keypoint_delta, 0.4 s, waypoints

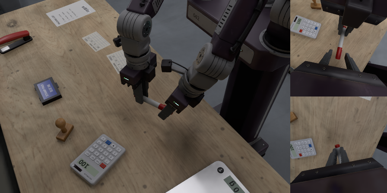R -46 642 553, 0 100 0, 56 0 83, 15. L 33 637 500, -35 90 24, 56 0 83, 49. Camera 745, -4 76 65, 100 6 0

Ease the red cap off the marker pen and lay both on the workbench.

R500500500508500512491500487 L501500500475500468520500534
